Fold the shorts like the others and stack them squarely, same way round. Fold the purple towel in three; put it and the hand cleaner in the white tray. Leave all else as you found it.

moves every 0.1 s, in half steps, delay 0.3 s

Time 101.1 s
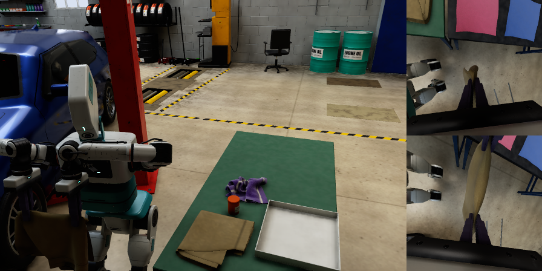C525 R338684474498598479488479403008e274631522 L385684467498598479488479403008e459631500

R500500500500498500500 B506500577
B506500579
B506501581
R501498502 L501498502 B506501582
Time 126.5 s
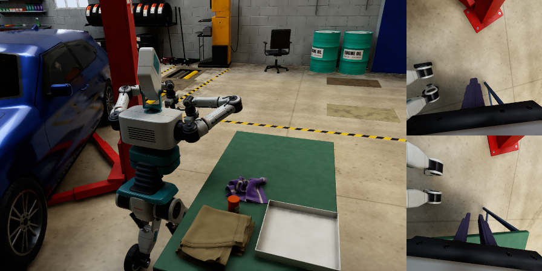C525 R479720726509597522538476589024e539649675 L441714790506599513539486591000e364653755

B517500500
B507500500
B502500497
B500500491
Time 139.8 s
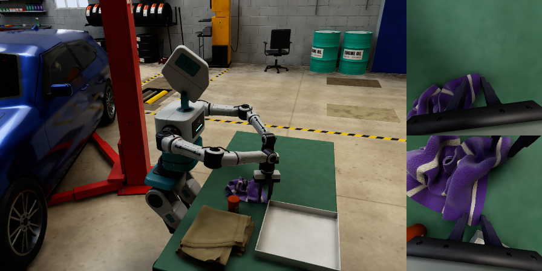C525 R572754588497600500600503504039e506673560 L581754636496600500600504496040e559673706

R490506499500500500490 L491504501500500500490
R490506499500500500490 L491504501500500500490
R488506500 L489504502
R488508500498500501494 L491506501500500500494
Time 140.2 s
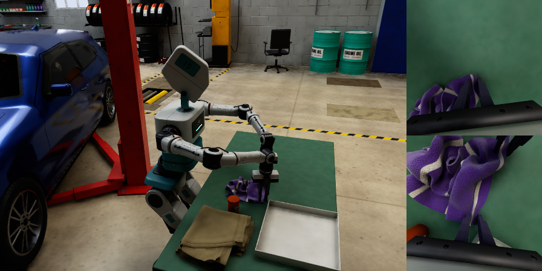C525 R570754588497600500600503504020e505672559 L579754636497600500600503496020e560673706

R487508498499500503494 L491506501501500502494
R490510499 L494506501
R491510501 L494506501
L496504500500500500500
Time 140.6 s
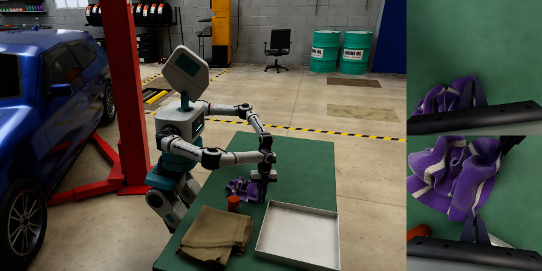C525 R569754588497600500600503504008e503672557 L577754636497600500600503496006e560672707

L498504501500500500490
hold
hold
R495500499500502500500 L498496501501500497500
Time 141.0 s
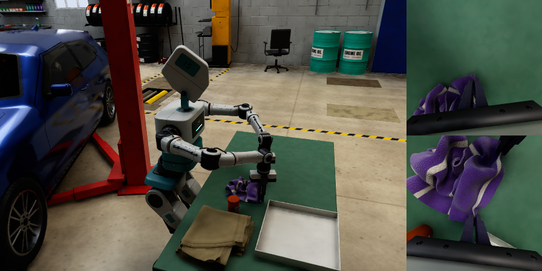C525 R568753588497600500600503504007e503672557 L576754636497600500600503496006e560673707

R494490501501504497500 L499486503500502496500
R497472502499508494500 L502468503500504493500
R498454504499510491500 L502452503499506491500
R498440504500514488500 L500440504498506489500e500458516
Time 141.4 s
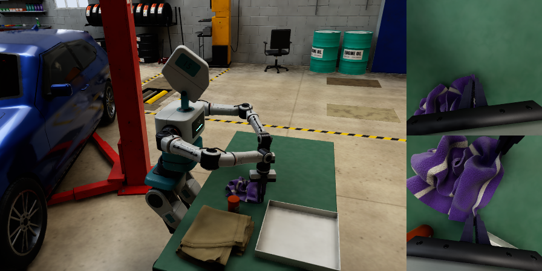C525 R567753588497600500600503503007e502672556 L576754636497600500600503496005e560672708

R497430507499516487500 L501430506499508487500e499450517
R497424507497514483500 L503424510499510482500e496446521
R497422507497512479500 L505422509496510477500
R498422508496512477500 L507422508495510475500
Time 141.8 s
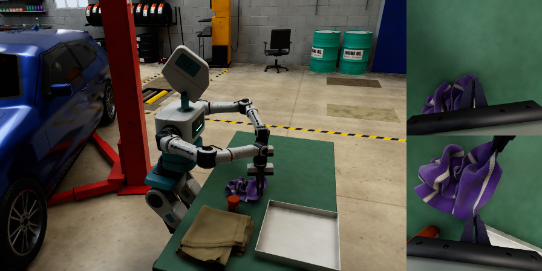C525 R566742589506600500600494493007e498667553 L576742637505600499600495492005e560666711

R498420508495510475500 L508422509497510476500
R496420509495510475500e471460490 L509420511497510476500
R497422511496510477500e476460495 L508420509495510475500
R497426511494508478500 L508426509495508475500
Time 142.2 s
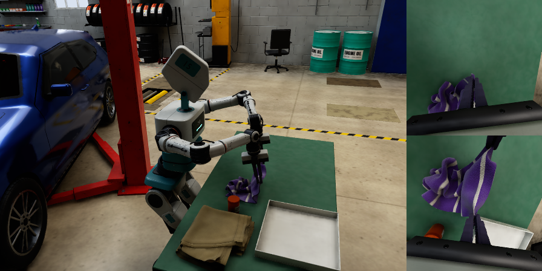C525 R566724591522597495596477484007e492659548 L577724639522597495596477485005e559654717

R496432509495508480500 L508432509497508479500
R498442508497508483500 L505442509497508483500e486466520
R498456508499506487500 L507454508496506486500
R499470505498504489500 L506470506498504489500
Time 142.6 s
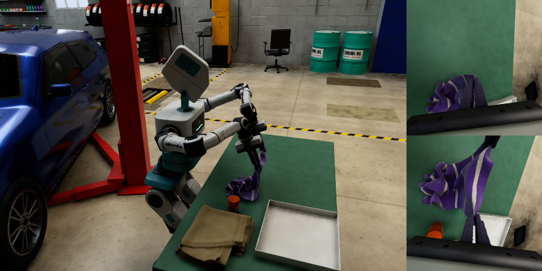C525 R565707593539591490589459479007e486651547 L579707641539591490589459479005e556645723

R499480503499502494500 L502482503500502493500
L501492502
L502498499499500498500
L502500499
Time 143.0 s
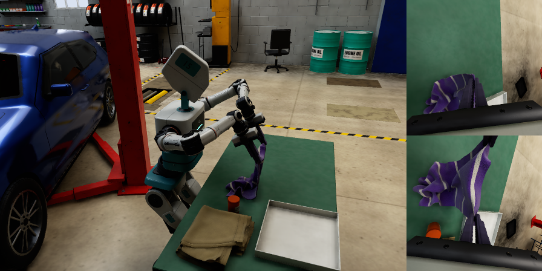C525 R564699594547587487584451476007e484647546 L580699643547587487584451476005e554639727

L500500500
hold
hold
R500500500499500498500
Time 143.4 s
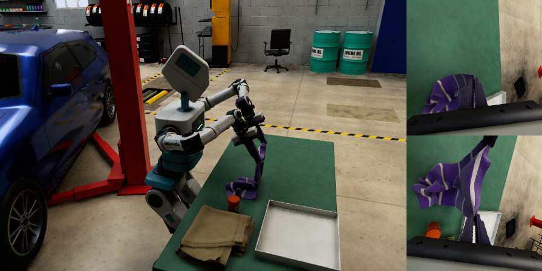C525 R564697594548587487583450476007e483646547 L580697643548587486583450476005e554639727

hold
hold
hold
hold
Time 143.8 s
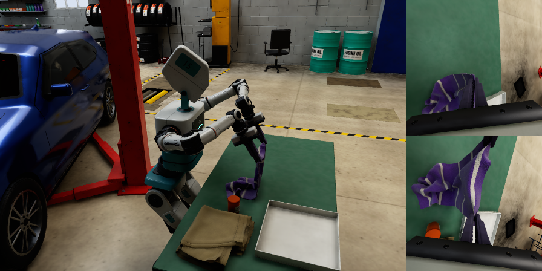C525 R564698594548587486583450476007e483646547 L580697643548587486583450476005e554639727

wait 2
R501490502499502498500 L501490502500502496500
R505478504500502496500 L503478505499502494500
R506464506498502492500 L507464508498502492500
R507454508496502489500 L510454508496502489500
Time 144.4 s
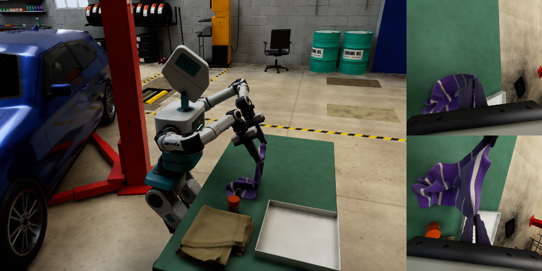C525 R564697594548586486583450476007e483646546 L580697643548587486583450476005e554639727

R511440510494502485500 L513440511496502486500
R515428510494504482500 L518428515494504482500
R517422509494504482500e497464518 L520422514493504481500e481474530
R518420508494504482500 L523420512493504481500e480474526
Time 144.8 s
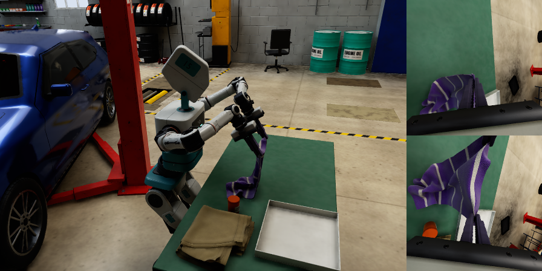C525 R566689596554583484579444476007e484643548 L582688645554583484579444476005e552636730

R518420508493504481500 L524420509494502482500e483478522
R521420508493502481500 L526420508494502482500
R525420506494502482500 L526420505493502481500
R527422503494502482500 L528422504493502481500
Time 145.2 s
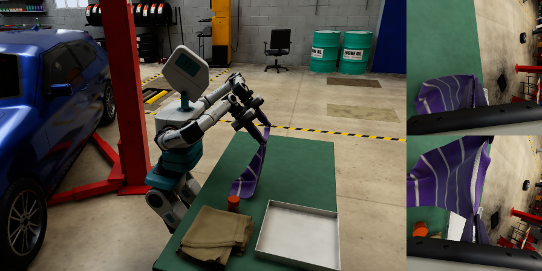C525 R569673598563575479571434477007e483636552 L586673647563575479571434476005e548631736

R529426502493502483500 L533426504494502482500
R531432501494502485500 L533430501495500484500
R530438499495500487500 L532440499495500487500e488486500
R526448496497500488500 L528448497495500487500
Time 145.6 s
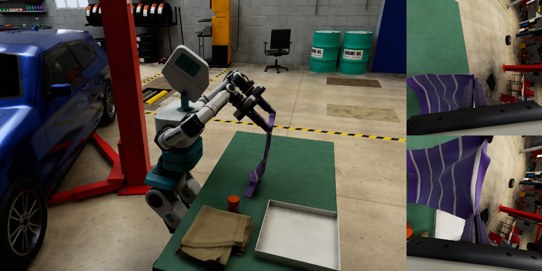C525 R575653599573564474560423479007e484630556 L593653649573564474560423479005e545628739

R522458498497500490500 L523458496496502489500
R518466499497500490500 L517466497498502492500
R512478500 L513476499497500495500
R506486499500500496500 L508486498
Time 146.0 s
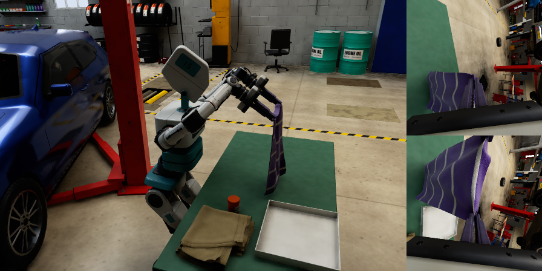C525 R581641599578556472553417481007e485627561 L599641649578556472553417481005e543625740

R504492500 L503494498500500496500
R502498499499500498500
hold
L501500502500500500500
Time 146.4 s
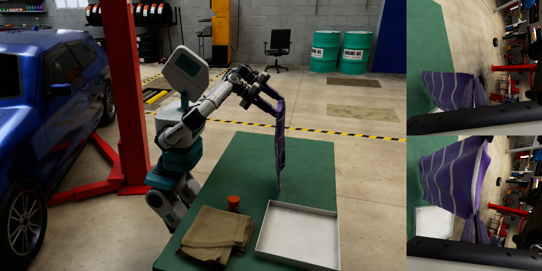C525 R584636599580553471550415482007e486626562 L602636649580553471550415482005e543625739

R500500500
L500500500
hold
hold
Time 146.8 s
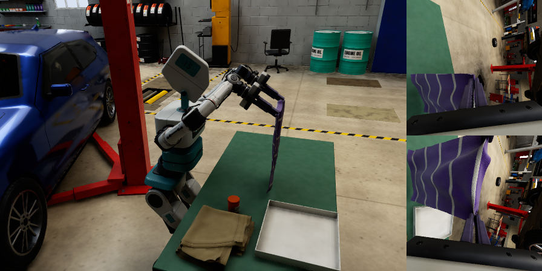C525 R584636599580553471549415482007e486626562 L602636649580553471549415482005e543625739

hold
hold
hold
hold
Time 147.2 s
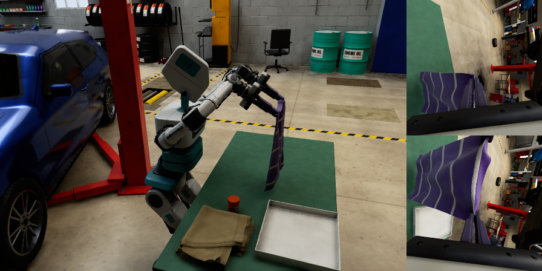C525 R584636599580553471549415482007e486626562 L602636649580553471549415482005e543625739

hold
hold
hold
hold
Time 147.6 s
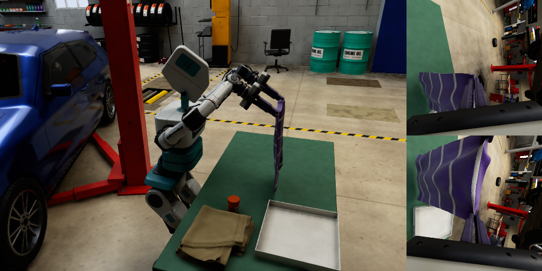C525 R584636599580553471550415482007e486626562 L602636649580553471549415482005e543625739

hold
hold
hold
hold
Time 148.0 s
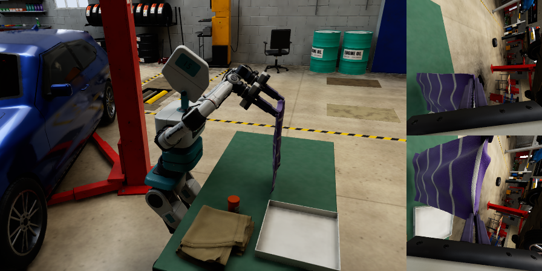C525 R584636599580553471550415482007e486626562 L602636649580553471549415482005e543625739

hold
hold
hold
hold
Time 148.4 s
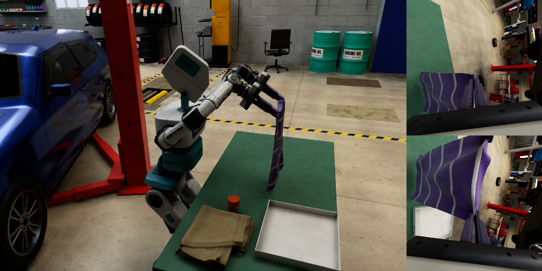C525 R584636599580553471550415482007e486626562 L602636649580553471549415482005e543625739

hold
hold
hold
hold
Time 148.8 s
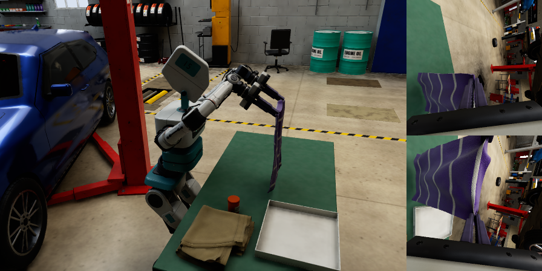C525 R584636599580553471550415482007e486626562 L602636649580553471549415482005e543625739

hold
hold
hold
hold
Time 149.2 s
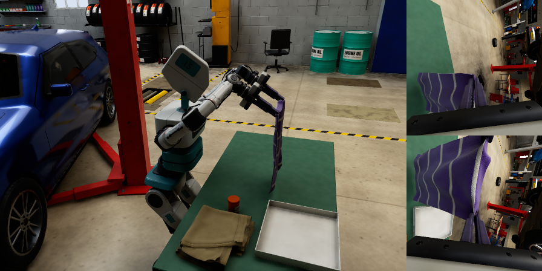C525 R584636599580553471550415482007e486626562 L602636649580553471549415482005e543625739

hold
hold
hold
hold
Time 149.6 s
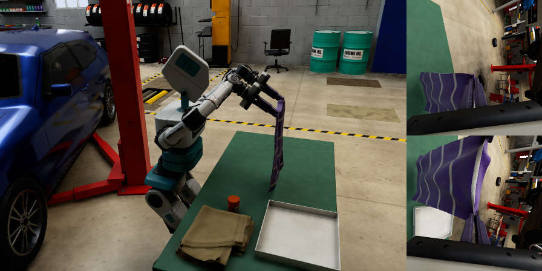C525 R584636599580553471550415482007e486626562 L602636649580553471549415482005e543625739

hold
hold
hold
hold
